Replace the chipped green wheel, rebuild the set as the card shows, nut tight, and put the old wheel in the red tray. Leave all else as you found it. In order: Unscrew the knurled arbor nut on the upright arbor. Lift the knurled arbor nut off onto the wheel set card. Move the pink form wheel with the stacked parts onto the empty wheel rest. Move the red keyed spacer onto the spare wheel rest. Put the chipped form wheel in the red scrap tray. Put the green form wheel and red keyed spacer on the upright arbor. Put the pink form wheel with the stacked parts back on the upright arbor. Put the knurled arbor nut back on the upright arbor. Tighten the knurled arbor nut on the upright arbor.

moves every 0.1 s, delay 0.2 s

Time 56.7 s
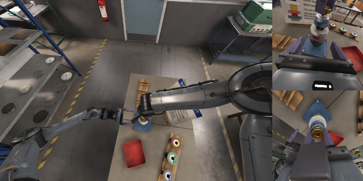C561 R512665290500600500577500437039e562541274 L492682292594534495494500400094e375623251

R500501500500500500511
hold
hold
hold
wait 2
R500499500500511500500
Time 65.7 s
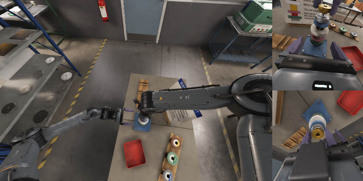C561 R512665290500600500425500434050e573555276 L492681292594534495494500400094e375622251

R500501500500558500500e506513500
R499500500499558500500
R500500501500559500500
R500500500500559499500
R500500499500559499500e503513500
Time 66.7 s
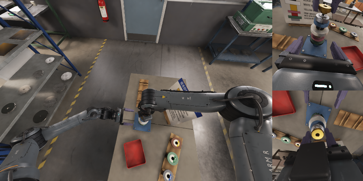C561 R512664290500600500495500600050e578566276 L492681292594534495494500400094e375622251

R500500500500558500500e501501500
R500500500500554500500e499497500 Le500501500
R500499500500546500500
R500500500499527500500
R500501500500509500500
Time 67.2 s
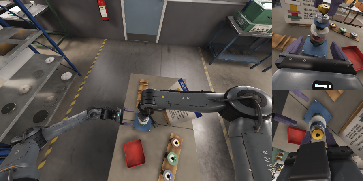C561 R512665290500600500585500553050e578567276 L492681292594534495494500400094e375622251

hold
R500500500500500500500
R501500500500500500460
R500500500500500500460
R500500500500500500460
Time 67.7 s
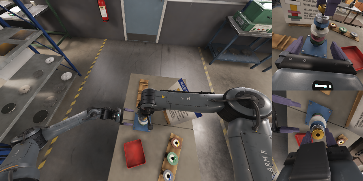C561 R512665290500600500592500539050e578568276 L492681292594534495494500400094e375622251

hold
R500500500500500500460
R500500500500500500490
R500500500500500500490
R500500500500500500490
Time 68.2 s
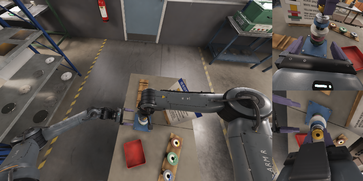C561 R512665290500600500592500539039e578568276 L492681292594534495494500400094e375622251

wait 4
R500500500500480500500
R500500500500459500500e497487501
R500500500500448500500
R500500500500444500500
R500500500500442500500e496484500
R500500500500441500500
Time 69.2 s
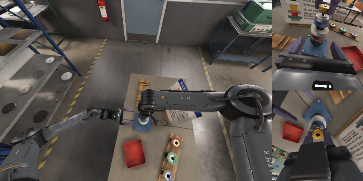C561 R512665290500600500543500590039e577563276 L492682292594534495494500400094e375622251

R500500500500441500500
R500500500500441500500e494483500
R500500500500441500500
R500500500500441500500
R500500500500441500500e491483499
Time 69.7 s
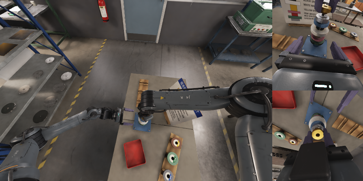C561 R512665290500600500438500578039e572555276 L492681292594534495494500400094e375622251

R500500500500441500500
R500500500500441500500
R500500500500441500500e487483498
R500500500500441500500
R500500500500441500500
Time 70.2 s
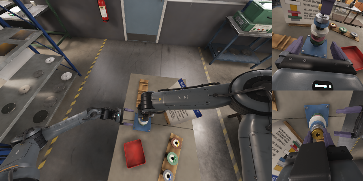C561 R512665290500600500402500478039e566546275 L492682292594534495494500400094e375622251

R500500500500441500500e485483496
R500500500500441500500e489488497
R500500500500441500500e494495499
R500500500500441500500e500500500
R500500500500441500500e499499500
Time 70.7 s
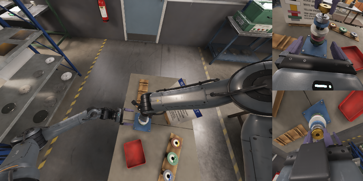C561 R512665290500600500477500403039e560539274 L492682292594534495494500400094e375622251

R500500500500441500500e502503501
R500500500500446500500e506507502
R500500500500454500500
R500498500500472500500
R500496500
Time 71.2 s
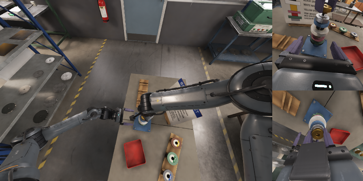C561 R512665290500600500572500431039e561540274 L492682292594534495494500400094e375622251

R500496500
hold
hold
hold
R500493500 L506503499
R501485501 L514507498
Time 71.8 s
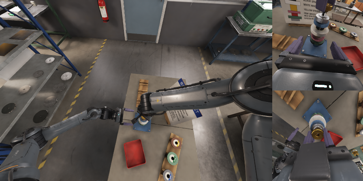C561 R512664290500600500577500437039e561539274 L492682292594534495494500400094e375622251

R506480503500502500500 L526512496
R512481505499505500500 L534515495
R523493509499511500500e527504497 L535516496
R533507513500516500500e538519500 L531515497
R544517518500521500500e546530499 L524512498
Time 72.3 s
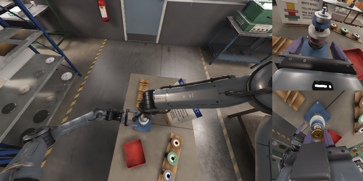C561 R516656291500600500574500432039e568535271 L504687290594534495494500400094e385630253

R551521521500525500500e549538496 L517508498
R554523522500526500500e547537492 L509504500
R554523522501525500500e540533489
R548520519501522500500e530525489
R539516515500519499500e522522491
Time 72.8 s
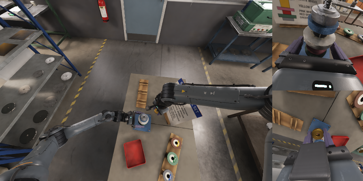C561 R542666302500600499538499408039e593553268 L514692289594534495494500400094e392634255

R526510511500513499500e516519493
R515506507500507500500
R507503504501503500500
R502501501
hold
